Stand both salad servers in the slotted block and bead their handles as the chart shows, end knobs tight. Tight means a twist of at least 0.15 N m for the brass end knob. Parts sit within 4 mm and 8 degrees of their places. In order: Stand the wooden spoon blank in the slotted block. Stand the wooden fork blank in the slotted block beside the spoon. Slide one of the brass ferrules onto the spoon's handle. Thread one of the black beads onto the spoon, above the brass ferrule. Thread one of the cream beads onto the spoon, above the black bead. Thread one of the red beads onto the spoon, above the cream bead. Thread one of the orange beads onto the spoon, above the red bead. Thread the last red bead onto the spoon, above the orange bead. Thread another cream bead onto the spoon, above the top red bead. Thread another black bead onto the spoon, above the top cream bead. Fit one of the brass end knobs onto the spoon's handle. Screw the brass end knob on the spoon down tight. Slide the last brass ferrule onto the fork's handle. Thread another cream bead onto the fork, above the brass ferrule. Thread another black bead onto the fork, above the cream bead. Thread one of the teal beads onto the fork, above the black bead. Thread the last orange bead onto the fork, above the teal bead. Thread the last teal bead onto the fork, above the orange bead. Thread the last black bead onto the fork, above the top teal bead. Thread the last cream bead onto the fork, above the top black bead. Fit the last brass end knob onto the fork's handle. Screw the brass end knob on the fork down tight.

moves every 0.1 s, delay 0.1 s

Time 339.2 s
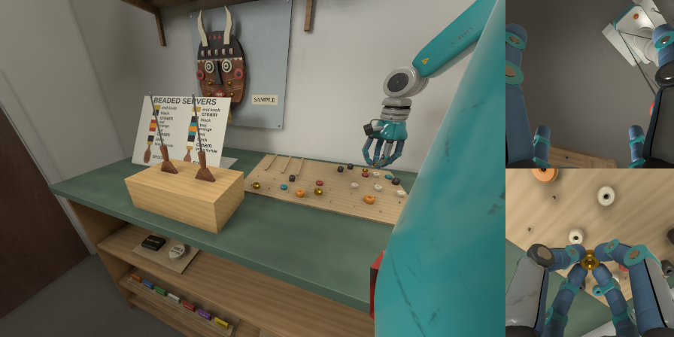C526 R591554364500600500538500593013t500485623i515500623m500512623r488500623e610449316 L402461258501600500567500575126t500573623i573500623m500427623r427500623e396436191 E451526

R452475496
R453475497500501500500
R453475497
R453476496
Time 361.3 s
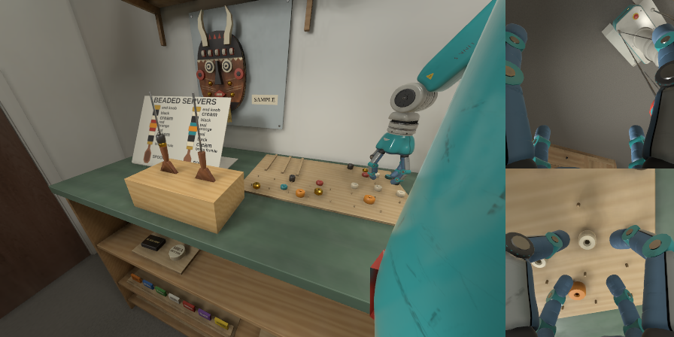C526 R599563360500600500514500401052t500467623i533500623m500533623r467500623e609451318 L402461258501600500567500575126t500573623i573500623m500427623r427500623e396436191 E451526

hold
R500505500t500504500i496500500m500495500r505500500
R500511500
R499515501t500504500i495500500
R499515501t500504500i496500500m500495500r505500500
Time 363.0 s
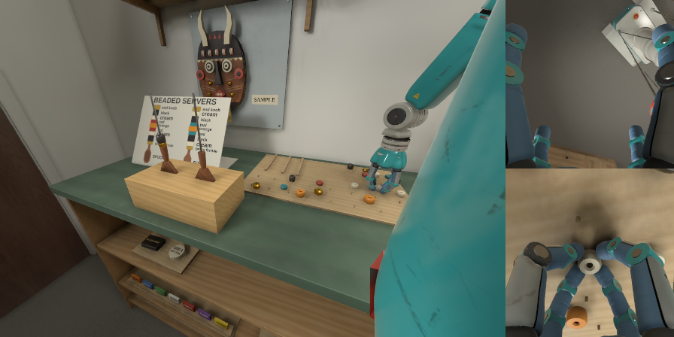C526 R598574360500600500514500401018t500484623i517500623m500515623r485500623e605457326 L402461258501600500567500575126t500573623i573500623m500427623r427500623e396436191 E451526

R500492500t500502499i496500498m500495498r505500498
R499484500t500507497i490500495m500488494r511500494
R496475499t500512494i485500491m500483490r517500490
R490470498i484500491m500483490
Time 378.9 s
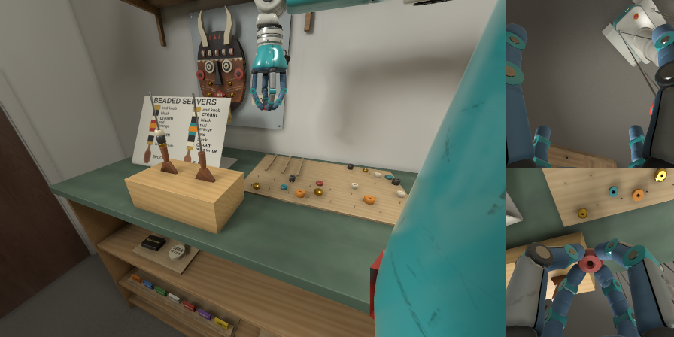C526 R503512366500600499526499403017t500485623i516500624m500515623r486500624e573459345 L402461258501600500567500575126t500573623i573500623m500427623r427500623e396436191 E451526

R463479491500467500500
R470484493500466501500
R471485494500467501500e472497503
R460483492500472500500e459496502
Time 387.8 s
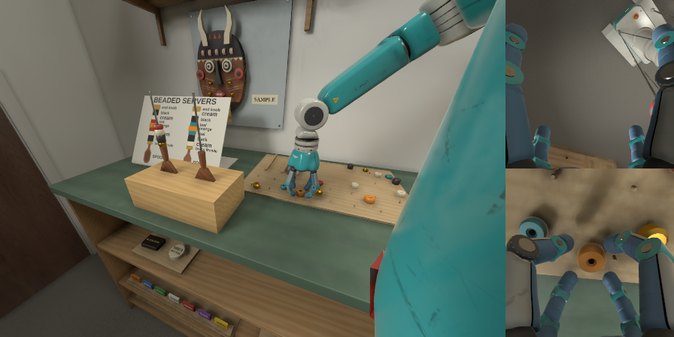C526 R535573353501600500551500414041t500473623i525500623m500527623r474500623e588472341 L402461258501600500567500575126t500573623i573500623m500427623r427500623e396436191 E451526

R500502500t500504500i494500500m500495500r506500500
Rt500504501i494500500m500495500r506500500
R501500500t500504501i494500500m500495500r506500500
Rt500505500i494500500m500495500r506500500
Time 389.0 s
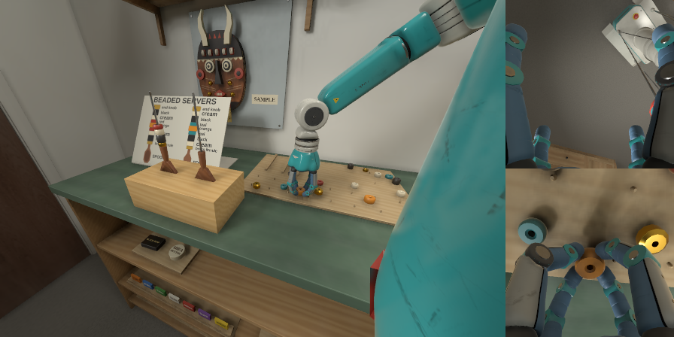C526 R535570353501600501551500414020t500484623i516500624m500517623r483500624e589470340 L402461258501600500567500575126t500573623i573500623m500427623r427500623e396436191 E451526

R486464502i481500490
R479460505500501500500m500482491
R472458506
R468458506499501500500
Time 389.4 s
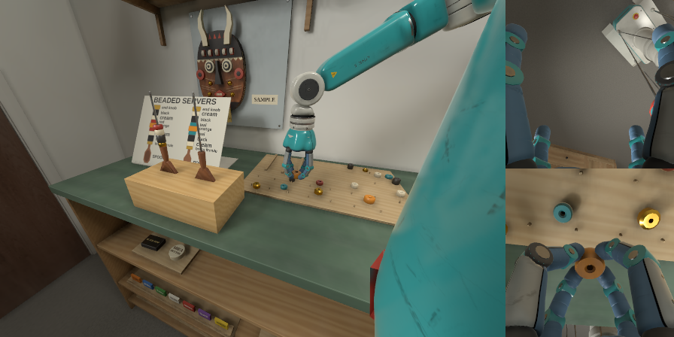C526 R529556354501600501551500414020t500484623i516500624m500517623r483500624e589466339 L402461258501600500567500575126t500573623i573500623m500427623r427500623e396436191 E451526

R466458507499501500500
R466458507500501500500
R466458507500501500500e477494509
R467458507500501500500
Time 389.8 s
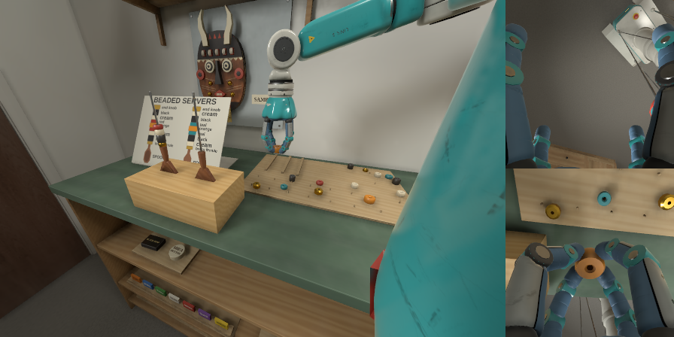C526 R515539357501600500550500413020t500484623i516500624m500517623r483500624e582465343 L402461258501600500567500575126t500573623i573500623m500427623r427500623e396436191 E451526

R467458507500501500500
R466458506500501500500
R466457507501502500500
R467457506
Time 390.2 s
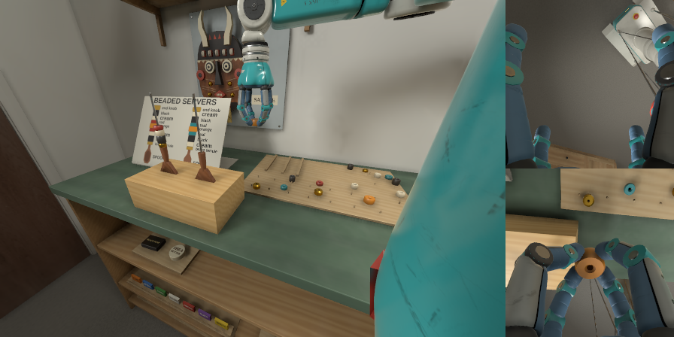C526 R498519361501600500548499412020t500484623i516500624m500517623r483500623e567462347 L402462258501600500567500575126t500573623i573500623m500427623r427500623e395436191 E451526

R467458505500501501500
R466459503
R462464499500501500500
R457471494
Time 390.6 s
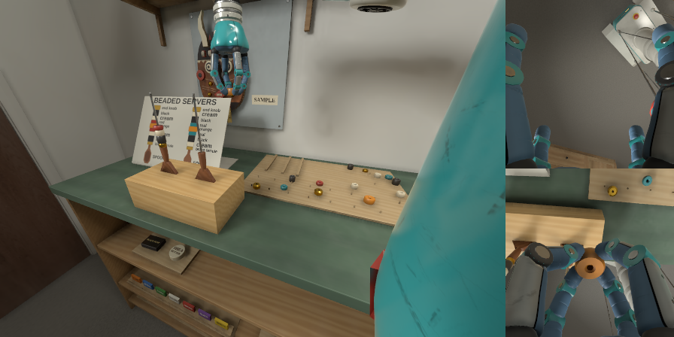C526 R485504363500600500547500412020t500484623i516500624m500517623r483500623e555459348 L402462258501600500567500575126t500573623i573500623m500427623r427500623e395436191 E451526

R452483490501501500500
R450493487
R451498486500501500500
R455499487
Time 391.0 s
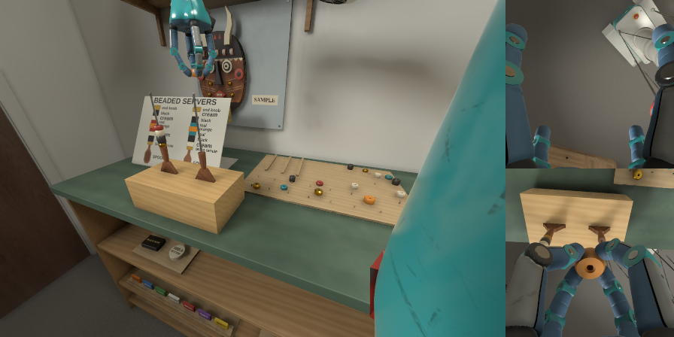C526 R462496359500600500545499411020t500484623i516500624m500517623r483500623e528457344 L402462258501600500567500575126t500573623i573500623m500427623r427500623e396436191 E451526

R460499488501501501500
R467498490501501501500
R475498492i481501490m500482490r518501491
R481498494
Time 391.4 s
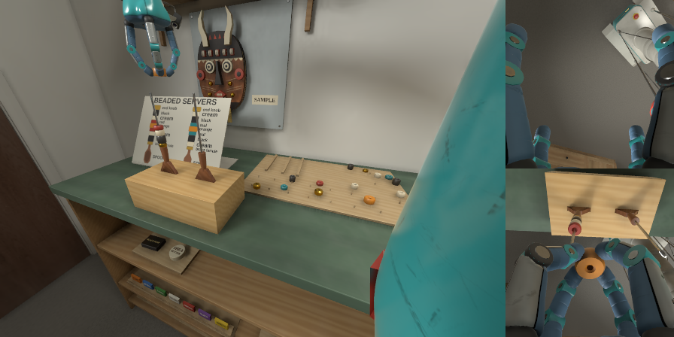C526 R445496355500600500544500410020t500484623i516500624m500517623r483500623e513457337 L402462258501600500567500575126t500573623i573500623m500427623r427500623e396436191 E451526

R490498497
hold
hold
Ri481501490m500482491r518501491
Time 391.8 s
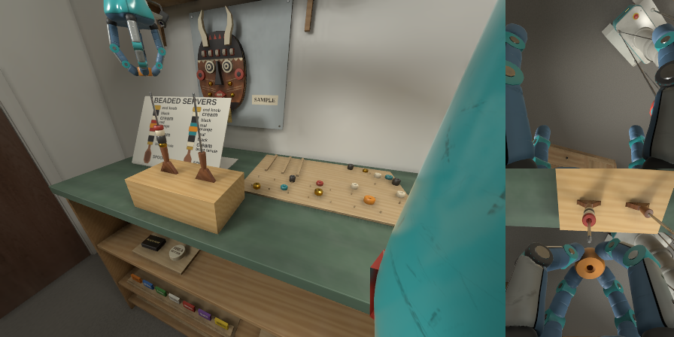C526 R441496354500600500544500410019t500484623i516500624m500517623r483500624e510457335 L402462258501600500567500575126t500573623i573500623m500427623r427500623e396436191 E451526

R501500499i481501490r518501491
R500503499i481501490r518501491
R500508499i481501490r518501491
R501512499i481501490r518501491
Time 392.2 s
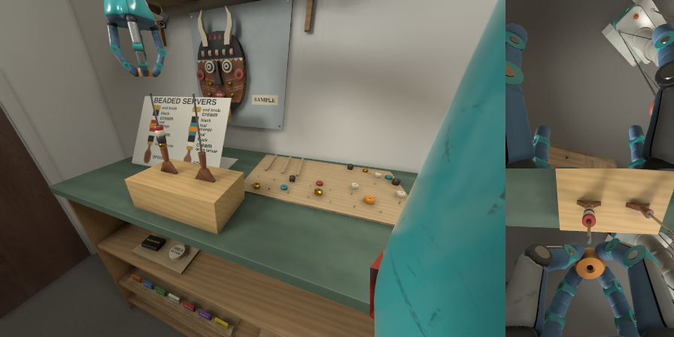C526 R441497354500600500544500410019t500484623i516500624m500517623r483500624e510457335 L402462258501600500567500575126t500573623i573500623m500427623r427500623e396436191 E451526

R501513500i481501490r518501491
R501512500i481502490r518502491
R501511499i481502490r518502491
R501511499i481502490r518502491
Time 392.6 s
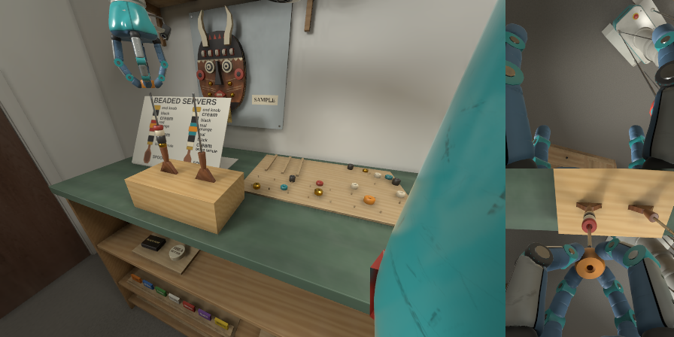C526 R441503354500600500544500410019t500484623i516500624m500517623r483500624e510460336 L402462258501600500567500575126t500573623i573500623m500427623r427500623e396436191 E451526

R501512499i481502490r518502491
R500516500i481502490r518502491
R500520500i481502490r518502491
R501523499i481502490r518502491
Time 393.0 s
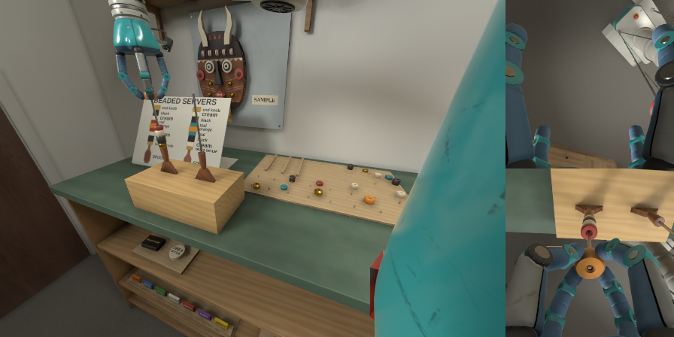C526 R441509354500600500544500410019t500484623i516500624m500517623r483500624e511463337 L402462258501600500567500575126t500573623i573500623m500427623r427500623e396436191 E451526

R501524499i481502490r518502491
R501521499i481502490r518502491
R500516499i481502490r518502491
R500508500i481502490r518502491
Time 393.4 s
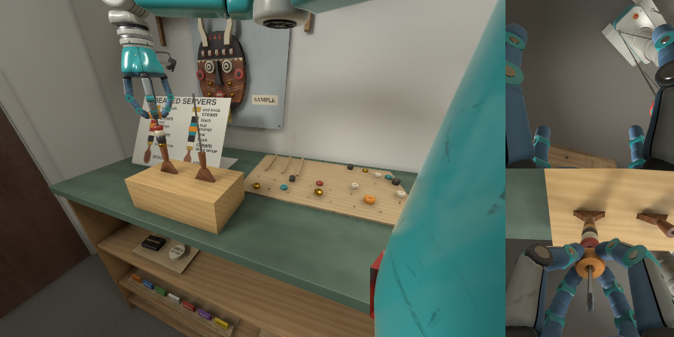C526 R441520353500600500544500410019t500484623i516500624m500517623r483500624e512469339 L402462258501600500567500575126t500573623i573500623m500427623r427500623e396436191 E451526

Ri481502490r518502491
Ri481502490r518502491
R501498499i481502490r518502491
Rt500508496i485502493m500486493r514502494
Rt500503499i495501498m500495498r505501498
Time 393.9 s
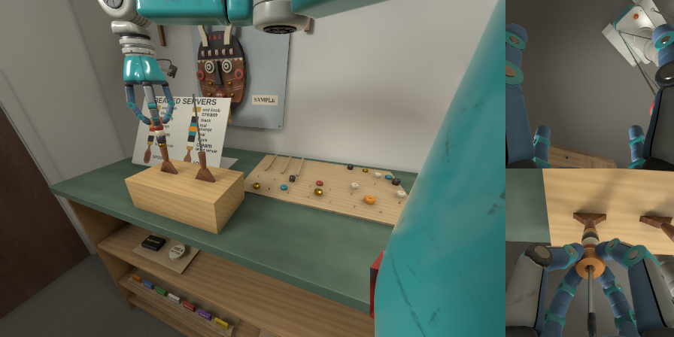C526 R441522354500600500544500410020t500484623i516500624m500517623r483500624e512470339 L402462258501600500567500575126t500573623i573500623m500427623r427500623e396436191 E451526

R501496499t500499500i501500500m500501500r499500500
R501490499t500498500i502500500m500502500r498500500
R501482499t500497500i503500500m500503500r497500500
R501474499t500496500i504500500m500504500r496500500
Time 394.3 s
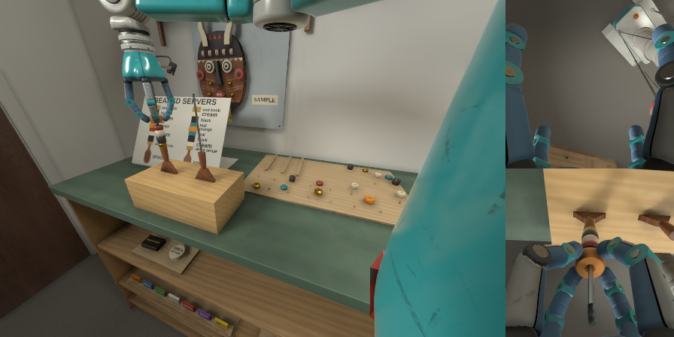C526 R441519354500600500544500410025t500481623i519500624m500520624r481500624e512468338 L402462258501600500567500575126t500573623i573500623m500427623r427500623e396436191 E451526

R501467499t500489500i513500499m500511499r489500499
R503459500t500486500i516500499m500514500r486500500
R507455502500501500500i513500499r488500500
R522464510500503500500m500507500r493500500
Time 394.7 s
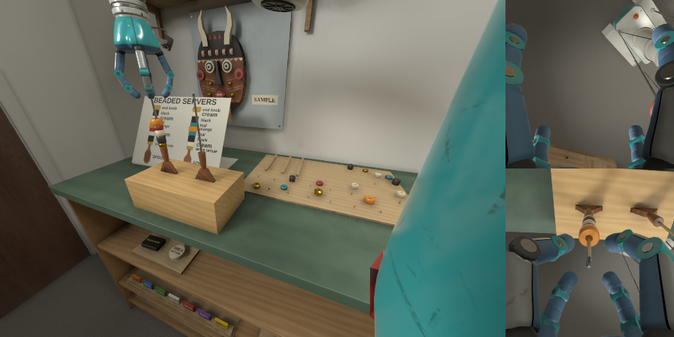C526 R442502354500600500544500410050t500468624i532500623m500531624r469500624e512460337 L402462258501600500567500575126t500573623i573500623m500427623r427500623e396436191 E451526

R537477517500504500500i503500500
R546492521500504500500
R548503521500504500500t500499500
R548512517500505500500
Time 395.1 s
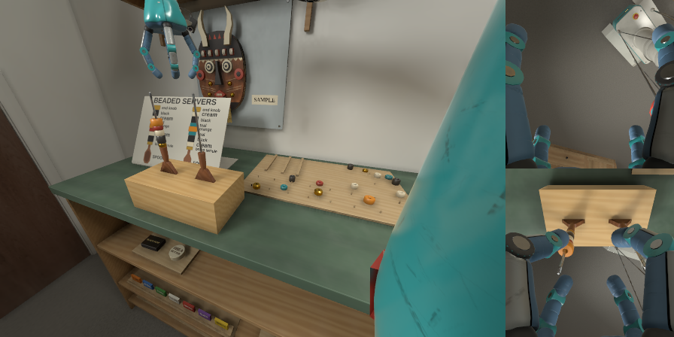C526 R457497361500600500539500408054t500466623i534500623m500534623r466500624e523458342 L402462258501600500567500575126t500573623i573500623m500427623r427500623e395436191 E451526

R547519514500506500500e548505512
R546526511500506500500
R545529508499505500500
R544530507499504500500
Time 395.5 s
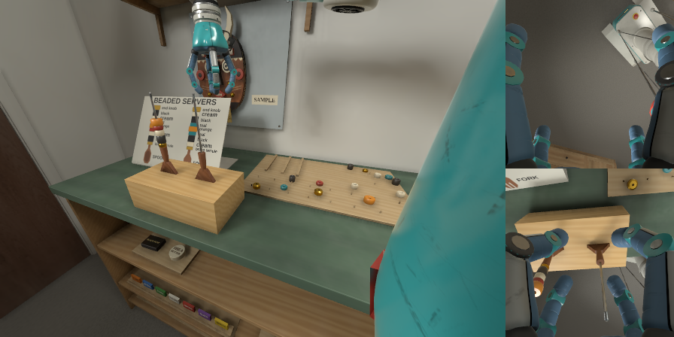C526 R477507367499600501531501405055t500466623i535500623m500534623r466500624e545460348 L402462258501600500567500575126t500573623i573500623m500427623r427500623e395436191 E451526

R543530506500504500500
R544530505500504500500
R544530504500504500500
R544530502500505500500
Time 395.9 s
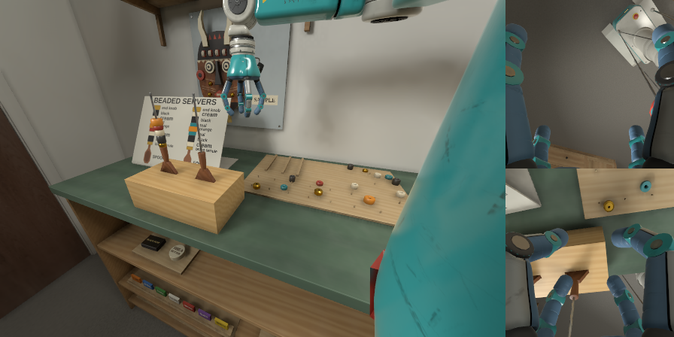C526 R496521370499600500525500403055t500466623i535500623m500534623r466500624e563464348 L402462258501600500567500575126t500573623i573500623m500427623r427500623e396436191 E451526

R544531501500506500500
R544531500500506500500
R544530499500506500500
R545530498500505500500
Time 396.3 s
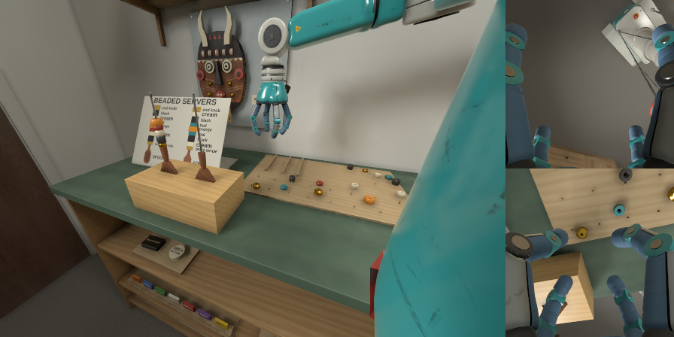C526 R515535370499600501517501401055t500466623i535500623m500534623r466500624e579465344 L402462258501600500567500575126t500573623i573500623m500427623r427500623e395436191 E451526

R545530497500505500500
R544530498500505500500
R543530498499505500500
R542529498500505500500
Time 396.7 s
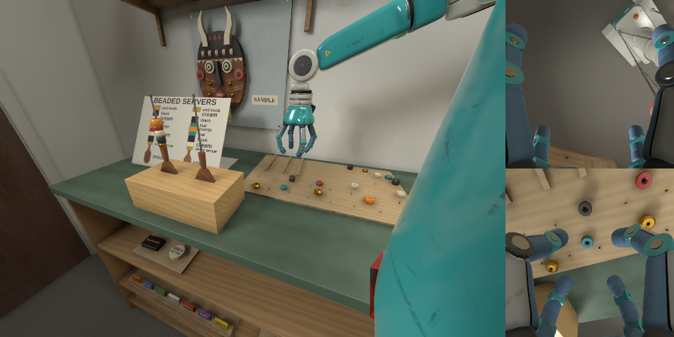C526 R534548370500600500509501400055t500466623i535500623m500534623r466500624e590463338 L402462258501600500567500575126t500573623i573500623m500427623r427500623e395436191 E451526

R540527498500504500500
R535522498500503500500
R529519499500503500500
R523515499500503500500
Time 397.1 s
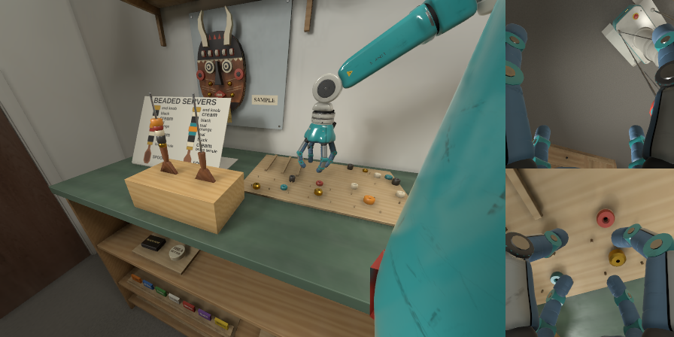C526 R550559369500600500504500400055t500466623i535500623m500534623r466500624e596462334 L402462258501600500567500575126t500573623i573500623m500427623r427500623e395436191 E451526

R517510499500502500500
R509505499
R503501499
hold
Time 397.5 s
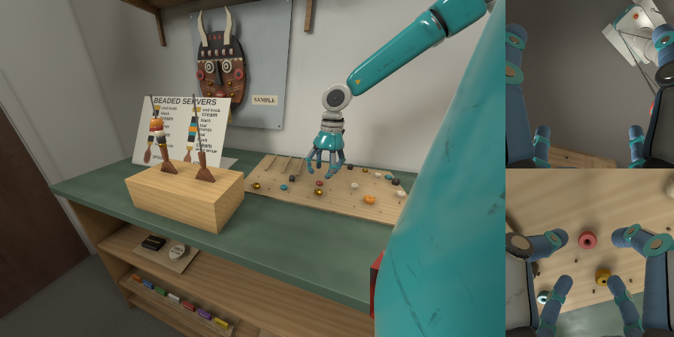C526 R556564369500600500501500400055t500466623i535500623m500534623r466500624e598462333 L402462258501600500567500575126t500573623i573500623m500427623r427500623e395436191 E451526

hold
R499505500500503500500t500506500i494500500m500495500r506500500
R498511501500506499500
R499515501500507499500t500506500m500495500r506500500
R499516500500507500500t500506500i494500500m500495500r506500500
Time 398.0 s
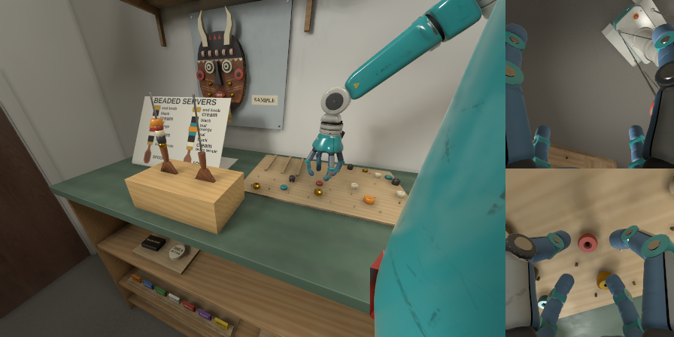C526 R555567369500600500496500400047t500471623i530500623m500531623r470500624e596465335 L402462258501600500567500575126t500573623i573500623m500427623r427500623e395436191 E451526

R499515499t500506500i494500500m500495500r506500500
R500512499t500506500i494500500m500495500r506500500
R500509500t500506500i494500500m500495500r506500500
R501505500501500500500t500506500i494500500m500495500r506500500
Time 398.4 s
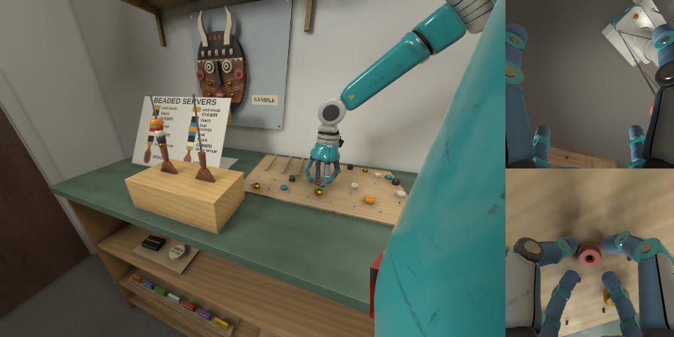C526 R555574369500600500491500400034t500477623i524500623m500525623r477500624e595469337 L402462258501600500567500575126t500573623i573500623m500427623r427500623e395436191 E451526

R501502500t500506500i494500500m500495500r506500500
Rt500506500i494500500m500494500r506500500
Rt500506500i494500500m500494500r506500500
Rt500506500i494500500m500494500r506500500
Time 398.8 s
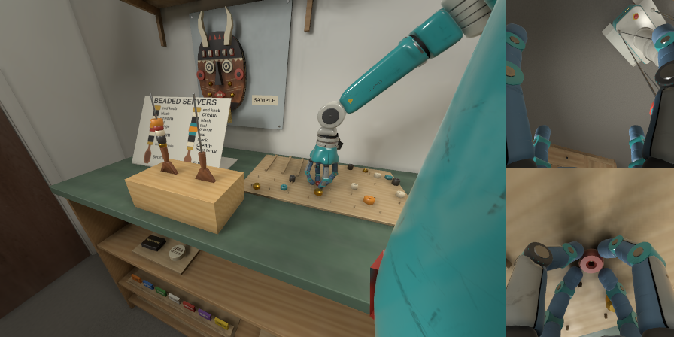C526 R555574369500600501491501400023t500484624i519500624m500521623r482500624e595469337 L402462258501600500567500575126t500573623i573500623m500427623r427500623e396436191 E451526

Rt500501499i498500499m500499499
Rt500504497i494500497m500493497r506500497
Rt500507496i490500495m500489495r510500495
Rr509500495
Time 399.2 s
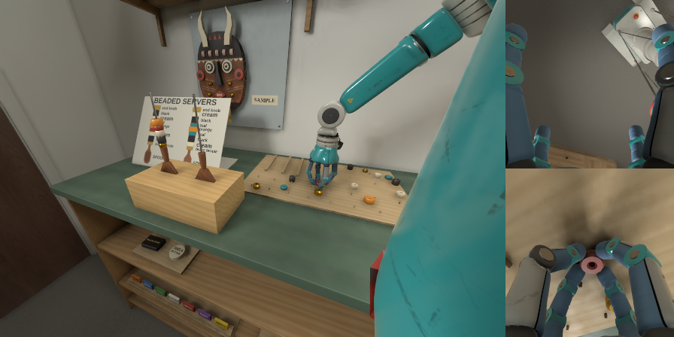C526 R555574369500600501491501400020t500486624i517500624m500519624r484500624e595469337 L402462258501600500567500575126t500573623i573500623m500427623r427500623e396436191 E451526

Rm500490496r508500496
R501500499
R501498499
R501492499
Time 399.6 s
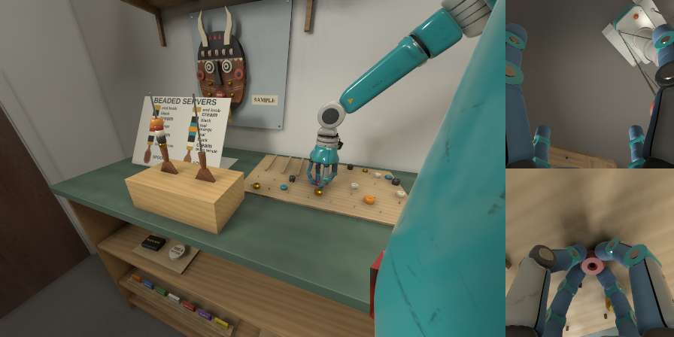C526 R555574369500600501490501400018t500487623i516500623m500519623r485500623e595469337 L402462258501600500567500575126t500573623i573500623m500427623r427500623e395436191 E451526

R500485499
R497476500
R492470500
R482467500500498500500
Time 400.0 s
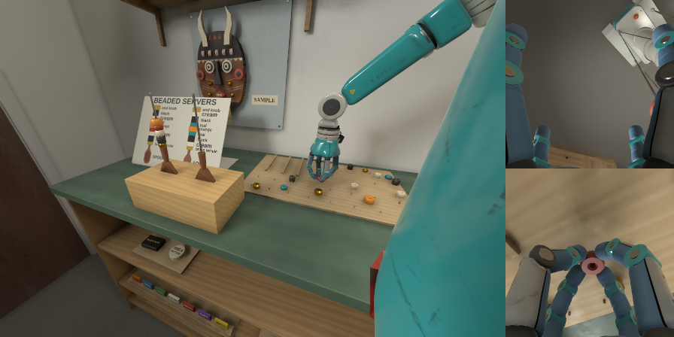C526 R554567369500600501491501400018t500487623i516500623m500519623r485500623e596466336 L402462258501600500567500575126t500573623i573500623m500427623r427500623e395436191 E451526

R471467500499497500500
R463466501499496500500
R459467501500496500500
R457468501500496500500e482501511
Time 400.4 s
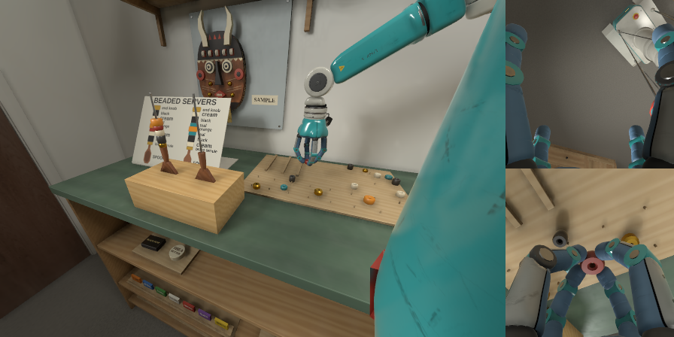C526 R541553369500600500495500400018t500487623i516500623m500519623r485500623e595463336 L402462258501600500567500575126t500573623i573500623m500427623r427500623e395436191 E451526

R457468502500496500500
R457467502500496500500
R457468501500496500500
R457467501500495500500
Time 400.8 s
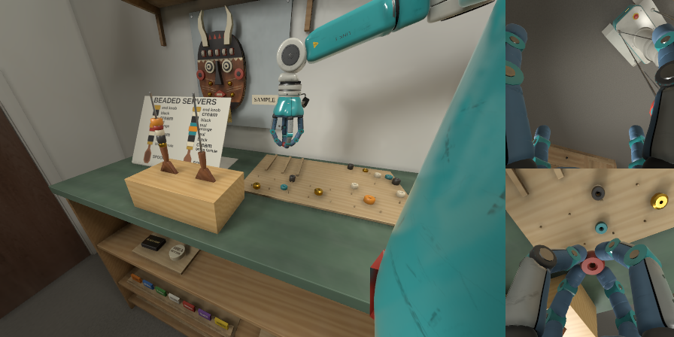C526 R519538370500600500502500400018t500487623i516500623m500519623r485500623e583464342 L402461258501600500567500575126t500573623i573500623m500427623r427500623e396436191 E451526

R457467500500495500500
R457468499500495500500
R457468498500495500500
R458467497500496500500
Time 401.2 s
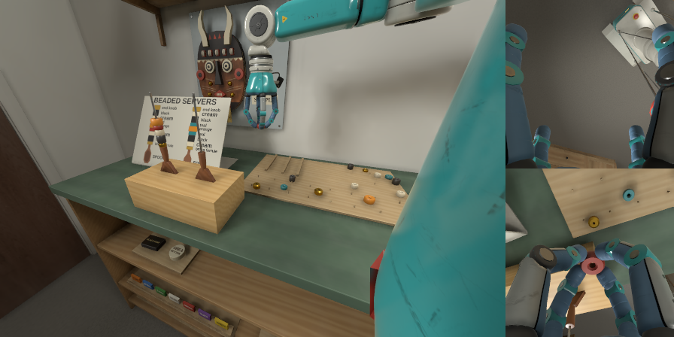C526 R503526370500600500509500400018t500487623i516500623m500519623r485500623e573465346 L402461258501600500567500575126t500573623i573500623m500427623r427500623e396436191 E451526

R458467495500497500500
R458467494501497500500t500505498i491501496m501490496r508501497e458491503
R458467493501496500500i491501496m501490496r508501497
R457469491500495500500i491501496m501490496r508501497
